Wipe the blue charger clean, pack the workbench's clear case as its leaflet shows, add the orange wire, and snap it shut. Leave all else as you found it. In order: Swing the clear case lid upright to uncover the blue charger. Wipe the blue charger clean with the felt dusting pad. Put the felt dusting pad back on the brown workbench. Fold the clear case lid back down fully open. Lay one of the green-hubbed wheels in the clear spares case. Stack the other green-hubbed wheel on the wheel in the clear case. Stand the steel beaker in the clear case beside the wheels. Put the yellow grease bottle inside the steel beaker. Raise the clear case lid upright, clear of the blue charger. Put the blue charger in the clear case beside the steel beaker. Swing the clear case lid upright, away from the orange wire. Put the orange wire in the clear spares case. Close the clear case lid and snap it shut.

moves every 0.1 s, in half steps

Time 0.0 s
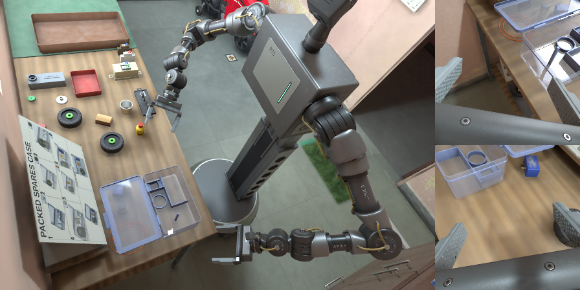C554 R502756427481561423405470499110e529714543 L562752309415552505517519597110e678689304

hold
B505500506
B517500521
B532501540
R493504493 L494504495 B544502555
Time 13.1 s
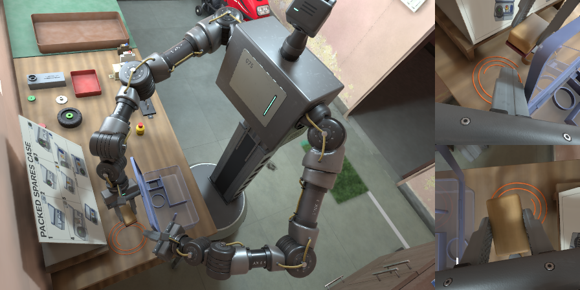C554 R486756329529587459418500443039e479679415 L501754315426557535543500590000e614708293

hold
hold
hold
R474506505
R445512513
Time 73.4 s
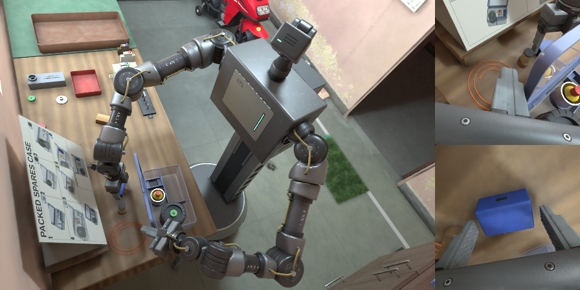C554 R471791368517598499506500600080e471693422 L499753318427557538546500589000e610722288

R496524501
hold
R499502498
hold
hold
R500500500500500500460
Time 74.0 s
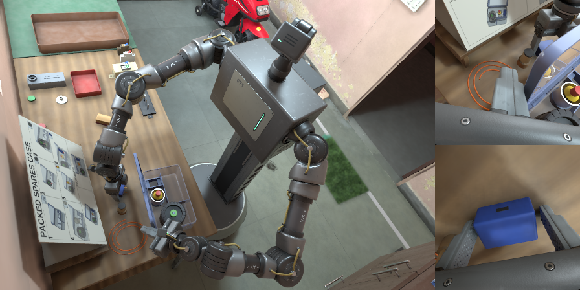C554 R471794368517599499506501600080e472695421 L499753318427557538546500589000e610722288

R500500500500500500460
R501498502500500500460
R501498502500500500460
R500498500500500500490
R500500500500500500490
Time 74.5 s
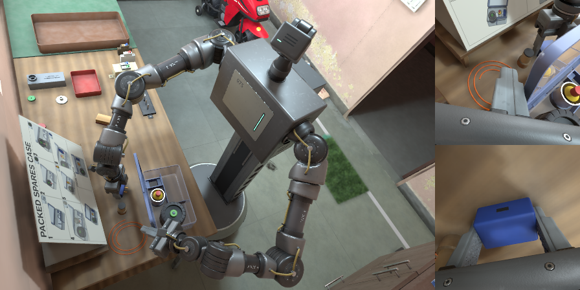C554 R471794368517599499506500600061e472695421 L499753318427557538546500589000e610722288

R500500500500500500490
hold
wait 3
R494478512
R489456525
R480434547
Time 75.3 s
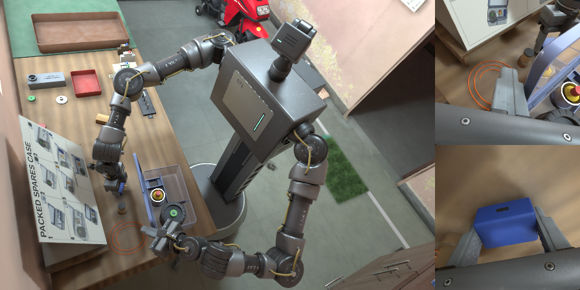C554 R470791370517599498506501600061e469693424 L499753318427557538546500589000e610722288

R477426564
R470420571e451436583
R473420575
R487420577497496500500
R506424575494488502500 L497502500
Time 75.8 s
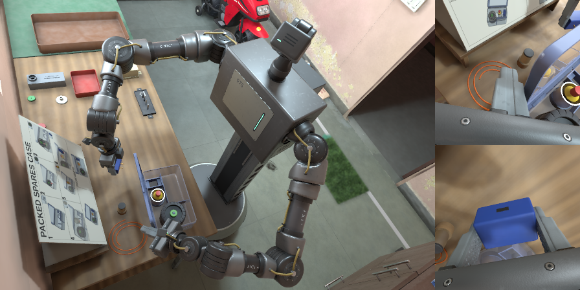C554 R464772387517599498505501600061e458679444 L499753318427557538546500589000e610722288

R538436569483470507500 L481512494
R566450556473452515500 L463526487499500498500
R585462532466442518500 L450542479
R594466503463438517500 L449552478
R592472463465438516500 L456562480
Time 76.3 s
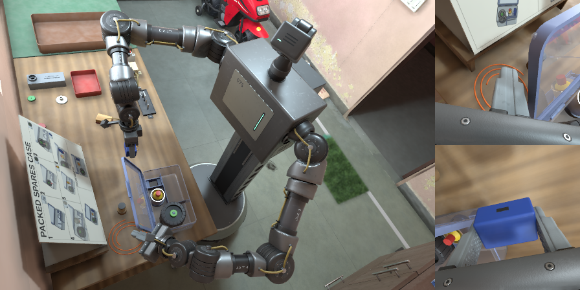C554 R479760398509598480467521592061e453673465 L490760315428558538547500588000e602724290

R585474430465440516500e502502469 L463568483
R573478404465442516500 L472574486
R565480393466446515500 L480576490
R560482389469448515500 L492572496
R560480392469452515500 L498568501
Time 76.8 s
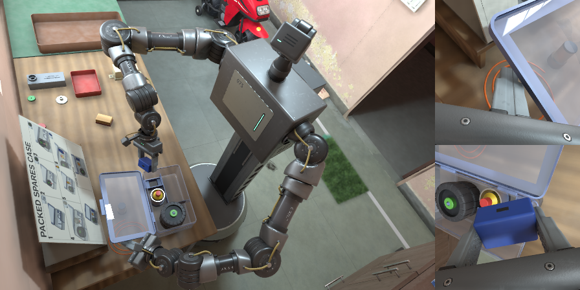C554 R497755376511590458426535557061e455676453 L484777312428558538547500589000e594728296

R549484412474460512500 L504556502500500500500
R539486434480470510500e510508463 L510544500
R520494466489484505500 L522516493
L536494488
L546470479
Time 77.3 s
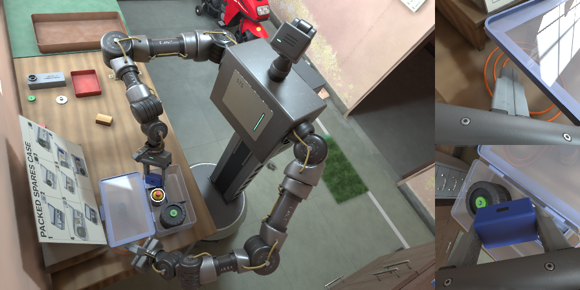C554 R505752362515585449413536534061e458678445 L487785311428558538547500588000e597731297

L547456476
L542438476
L536426481
L527426485e532476476
L518436491
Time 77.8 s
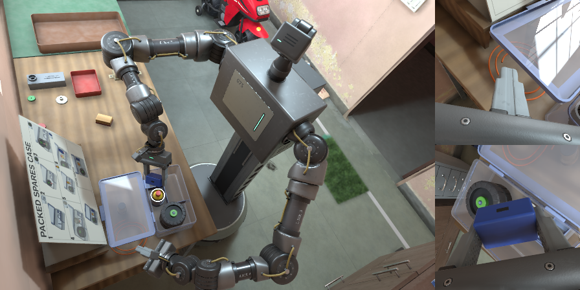C554 R505752362515585449413536534061e458678445 L497771306427558538546500589000e608725290

L509462496
hold
L500498500
hold
hold
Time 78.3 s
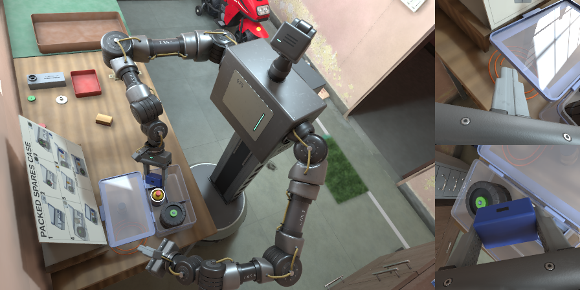C554 R505752362515585449413536534061e458678445 L498766305428558538547500589000e610724289

L501492514506500488540
L501482532512500476540
L501468552518500460540
L502462568524500448540
L503454575526502441528e396426494
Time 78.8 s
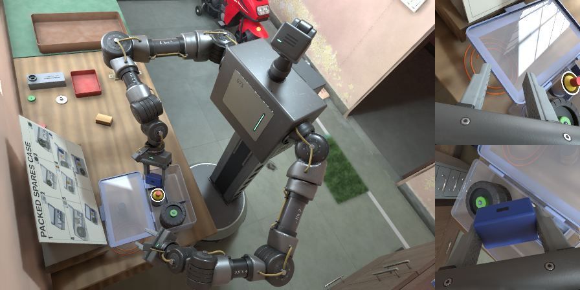C554 R505752362515585449413536534061e458678445 L499760316446570547543475587049e599718288

L504452579528502437500e392406498
R500498500 L504450576528502437500e392396505
L505448578528500437500e393396516
L507446577528502437500e394398531
L507444577527502438500e394406545
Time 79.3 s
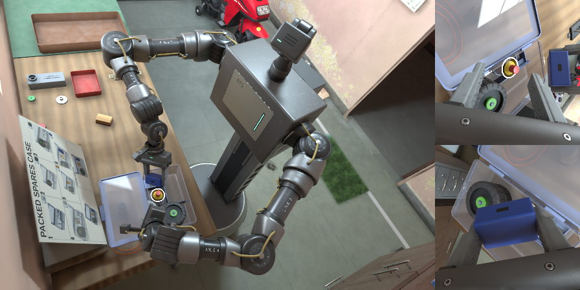C554 R505752362515585449413536534061e458678445 L500748334485575565520438576056e574695290

L506446575526502441500e395416557
L504448569524502445500e402426569
L503458555520500456500e423442564
L501468539514500468500e443456554
L503484520508500484500
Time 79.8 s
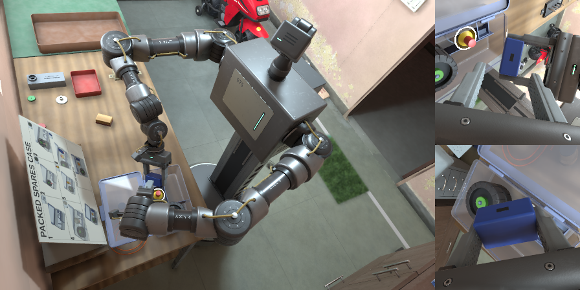C554 R505752362515585449413536534061e458678445 L500738348512563576494424564056e553678304

hold
L503498500502500499500
hold
hold
L500514517
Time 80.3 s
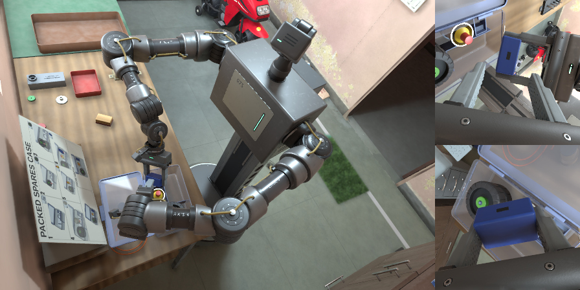C554 R505752362515585449413536534061e458678445 L501737348513562577493423564056e552677305

L504526532e513522488
L508534541e517526483
L507530540e515520487
L507528537e510522490
L506528535e510518493
